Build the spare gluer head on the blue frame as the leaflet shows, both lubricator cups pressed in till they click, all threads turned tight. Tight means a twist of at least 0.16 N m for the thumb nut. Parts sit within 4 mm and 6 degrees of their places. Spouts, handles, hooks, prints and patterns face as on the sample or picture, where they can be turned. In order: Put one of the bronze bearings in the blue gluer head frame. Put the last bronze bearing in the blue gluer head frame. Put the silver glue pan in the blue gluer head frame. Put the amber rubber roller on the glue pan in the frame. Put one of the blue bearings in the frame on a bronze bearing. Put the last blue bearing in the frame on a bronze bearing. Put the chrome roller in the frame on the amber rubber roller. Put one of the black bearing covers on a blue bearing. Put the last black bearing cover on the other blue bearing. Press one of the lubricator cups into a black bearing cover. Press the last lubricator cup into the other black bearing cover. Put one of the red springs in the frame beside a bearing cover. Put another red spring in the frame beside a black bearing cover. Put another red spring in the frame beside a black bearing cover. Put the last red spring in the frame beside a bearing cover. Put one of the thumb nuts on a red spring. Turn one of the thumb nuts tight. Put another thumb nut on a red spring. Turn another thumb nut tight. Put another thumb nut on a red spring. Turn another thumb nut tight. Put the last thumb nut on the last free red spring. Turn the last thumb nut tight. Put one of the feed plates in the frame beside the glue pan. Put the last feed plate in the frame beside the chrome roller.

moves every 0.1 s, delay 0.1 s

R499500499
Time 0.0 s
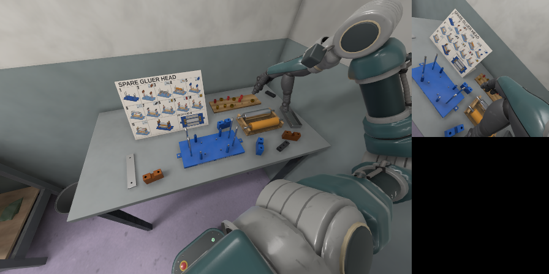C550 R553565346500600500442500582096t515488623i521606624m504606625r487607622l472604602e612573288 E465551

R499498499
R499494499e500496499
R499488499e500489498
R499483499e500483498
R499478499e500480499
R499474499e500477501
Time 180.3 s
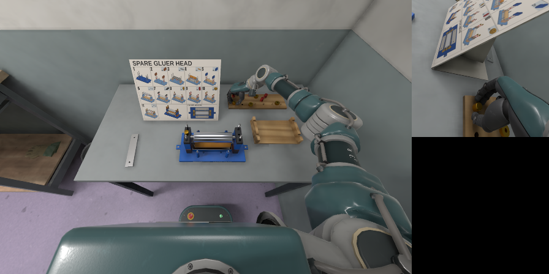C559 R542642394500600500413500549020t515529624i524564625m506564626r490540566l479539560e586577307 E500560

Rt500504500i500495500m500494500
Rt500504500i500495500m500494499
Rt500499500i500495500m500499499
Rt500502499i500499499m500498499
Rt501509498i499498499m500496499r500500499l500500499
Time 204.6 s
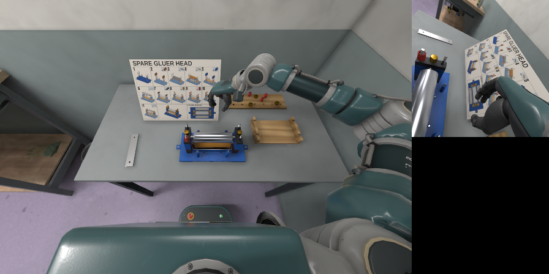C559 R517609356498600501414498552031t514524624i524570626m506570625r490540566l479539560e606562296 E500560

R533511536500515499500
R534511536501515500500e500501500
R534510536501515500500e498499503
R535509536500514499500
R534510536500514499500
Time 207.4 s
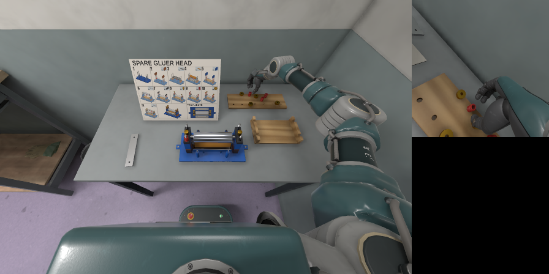C559 R567632409499600500473499596031t514524624i524570626m506570625r490540566l479539560e591570306 E500560

R499515504t501502500i500497500m500498500e486506508
R499516502500501499500t501503500i499498500m500499500l500500499
R499514500t501509498i499495499m500496499r500500498l500500498
R499510499t500501500i500498500m500499500r499500500l500501500
R499505499t500506499i500496499m500497499r500500499l500500499
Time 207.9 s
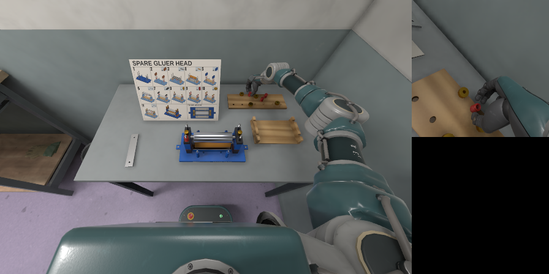C559 R567640411500600500473500596022t515530623i523566625m506567625r490540565l479539559e586573309 E500560

Rt500497501i500502500m500500501r500500501l500500501
R499500498t500497501
Rt500499501i500499501m500499501
R499499498t500504500m500495500
Rt500505500i500495500m500494500
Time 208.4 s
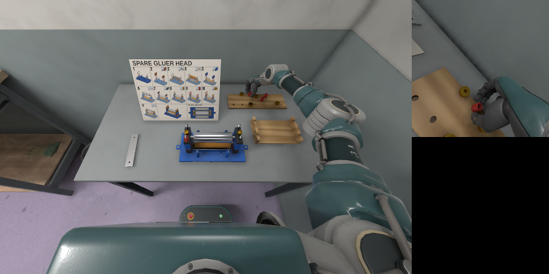C559 R567641411500600500473500596023t515528624i524566626m506566626r490540566l479539560e585574309 E500560

Rt500505500i500495500m500495500
Rt500504499i500497499m500498499
Rt500501500i500498500m500498500
Rt500504499i500497499m500497499
Rt501511497i499494499m500494498r500500497l500500498
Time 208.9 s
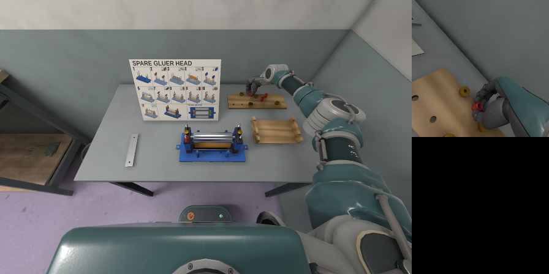C559 R567641411500600500473500596012t515533624i524561625m506561626r490540566l479539560e585574309 E500560

Rt502518494i499491497m500492496l501500497
Rt501515495i499492497r500500497
Rt501512496m500494497r500500497l501501497
Rt501509497i498495498m500495498r500500497
Rt501507498i499496499m500496499r500500497l500500498
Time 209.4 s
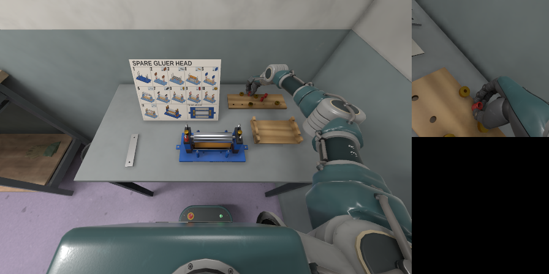C559 R567641411500600500473500596008t515536624i524559625m506559625r490540561l479540556e585574309 E500560

Rt501506498i499497499m500497499r500500497l500500498
Rt501505498l500500498
R498498498t501503499i499497499m500498499r500501499l500501499
R498493498r499502500
R498486497500499500500t501507498i499496499m500497499
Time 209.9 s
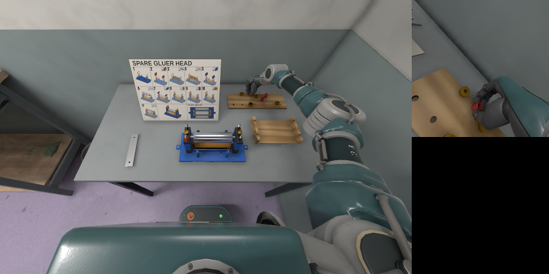C559 R566641411500600500474500596010t516534624i524559625m507559625r490541558l479540553e585574309 E500560

R495473495500497500500t501510498i499495499m499496499r500501499l500501499
R490463490501494500500t501510497r500501498
R483458483501493500500t501508498
R476461476500492500500t500505499i499496499m500497499l500500499e520482490
R469467471500491500500t500503499i499497499m501498499e518484490
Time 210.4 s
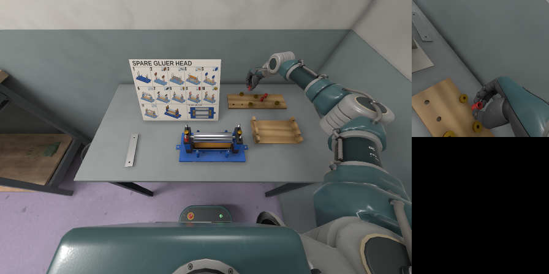C559 R562625406500600501466499594008t516536624i524559626m506558625r490542557l478542552e593568305 E500560

R465474468500491500500t500503499m501499499r500500501l501499501e515487491
R463480466499492501500t500502499i500498499r500499503l501499502
R462482465499492501500m499500500r500499503l501499503
R461483464500491500500t500502499r500499503l500499503
R462483464500491500500i499499500r500499503
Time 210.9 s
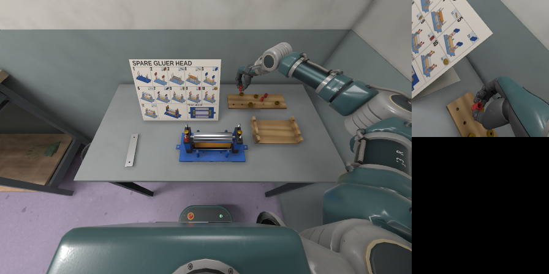C559 R544613390500600501452499588010t515534624i524559625m506559625r490541560l479540554e601561300 E500560

R462483464500492500500t501504499i499498499m501498499
R462483465500492500500t501508498i499496499m501497499r500501499l501501499
R461484465500491501500t502510497i499494498m500496498r500500497l501501498
R461484465499491501500t501510497m500495498r500500497e498493503
R462484464499491500500t501508497m500496498r500501497l500500498e496492505
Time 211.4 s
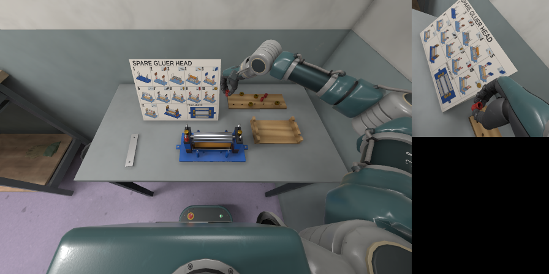C559 R524605371499600502439498579009t516535624i524559625m506559625r490541560l479541554e603559299 E500560

R462483464500491500500t501507498i499495498m500497499r500501498l500500498e493493507
R462483465500492500500r500501498l500501498e492494508
R462484465500492500500t501509498m500496499e491494509
R461485464500492500500r499501499e489493511
R461485464500491501500r499501499
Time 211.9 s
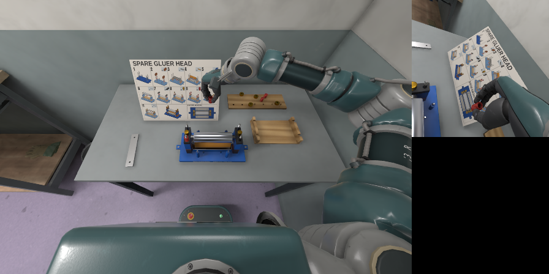C559 R505597353499600502427498569009t515535624i524559625m506558625r490542557l478542551e600556302 E500560

R462488464500491500500t501506498i499496499m500497499
R462493465500492500500t501504499i499497499m500498499
R465508468500492500500t501503499m500499499r500500501l500500501
R471520473499492500500t500502499i500498499r500499502l500499502
R482524482499494501500i500498500r500499503l501499503
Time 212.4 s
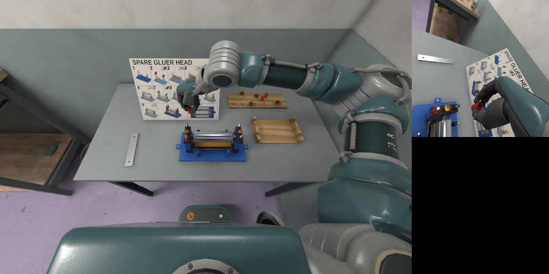C559 R486596335499600501417499556010t516534624i524559625m507559625r490542557l478541552e589554311 E500560

R491521491500496501500t500504499r500499503l501499503
R497513496t501508498i499496499m500497499
Rt501510498i499495498m499496499r500500499l500500499
Rt501507498m499497499r500501497
Rt501505499i499497499m500498499l500501498
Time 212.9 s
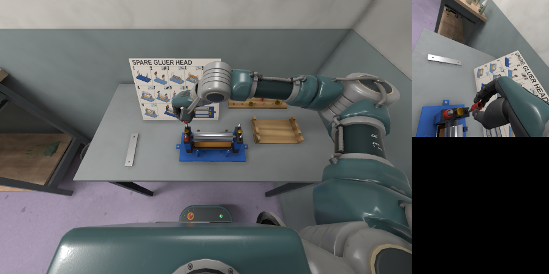C559 R484602332498600501415498553009t516535624i524559625m506559625r490542559l478540554e588558311 E500560

Rt501503499r500500499
Rt500502499i499498499m500499499r500500501l501500500
R500500500m500499500r500499502l501499502
Rt500502500m500500501r500499503
Rt501506499i500497500m500499500
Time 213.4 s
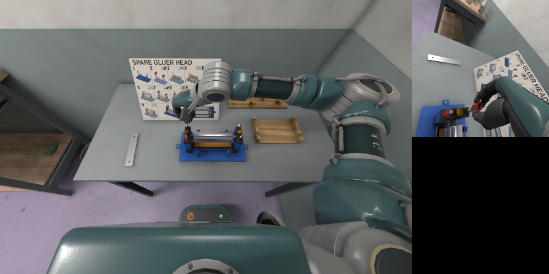C559 R484602333498600501415498553010t516534624i523559625m506559626r490541560l479540554e588558311 E500560

Rt501510497i499495499m500496498r500500499
Rt501507498i499496499m500497498r500501498l500501498
Rt500504499i499497499m500498499r500501498
R499501499t500502499i500498499m500499500l500500499
R499503499501500500500t500501499r500500501l500499501
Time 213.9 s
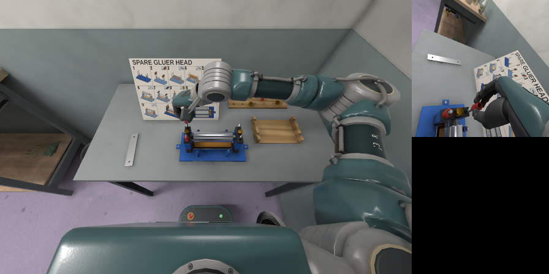C559 R484602333498600501415498553009t516535624i524559626m506559625r490542559l478541553e588558311 E500560

R499505499501500501500t500501500m500499500r500499502l501499502
R499507499i499499500m500500499r500499503l501499503
R499508499t501505499i499498499m500499499
R499507500t501504499
R499504500t500503499l500501500
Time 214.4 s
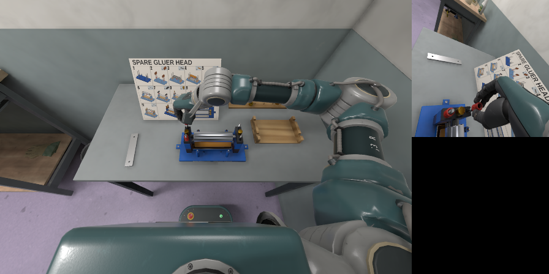C559 R484605333497600502415496553010t516534624i524559625m506559625r490541562l479539556e588560311 E500560

R499502499i500498500
Rt500505499r500500499
Rt501507498i499496499m500498499r500501498l500500498
Rt501505499i499497499m500498500
R499502499t500503499m500499500
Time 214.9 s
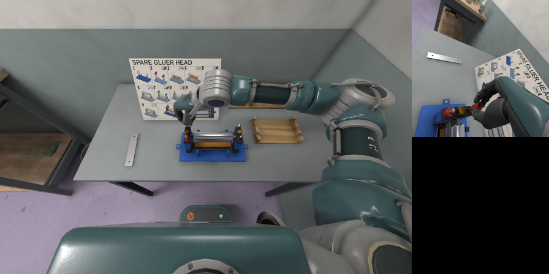C559 R484606333497600502415496553009t516535624i524559625m506559625r490542560l478540555e588561310 E500560

R499508499t500502499i500498499
R499514499t500501500r500499501l501500501
R499517499i500499500r500499502l501500502
R499515499
R499509499m501500500r500500502l500500502e499502499
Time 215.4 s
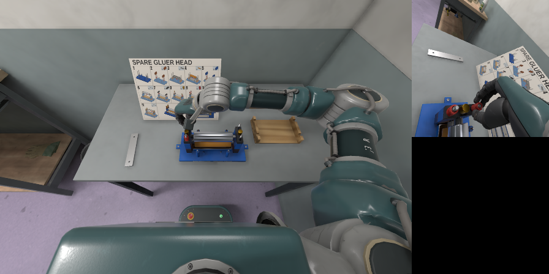C559 R484612333497600502415497553011t515534625i524559625m506559625r490541561l479540555e588564310 E500560

R499504499t500501500i500499500m501500500r500500501l500499500
R499501499t500499500i500500499m499500500r500500499l500500499
Ri500501500m499501500
Rt500498500i500502500m500502500
Rt500498500i500503500m500503500
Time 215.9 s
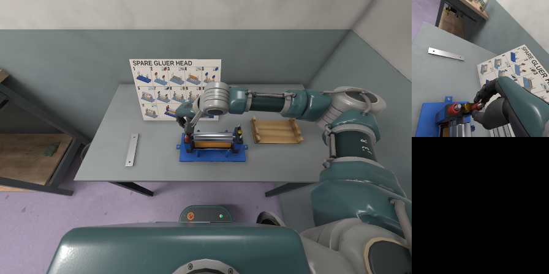C559 R484614333497600502415497553013t515532625i524560625m506560626r490541561l479540555e588565310 E500560

Rt500497500i500503500m500504500
Rt500492500i500508500m500508500r500500502l500500502
Rt500494500
hold
Rr500500502l500500502
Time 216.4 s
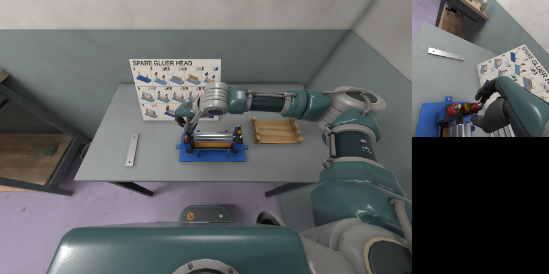C559 R484614333497600502415497553028t515525625i524568625m506569626r490541563l478540557e588565310 E500560

hold
Rr500500502
hold
Rr500499501l501499501
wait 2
R499492499
R500482500
R506473504500503500500
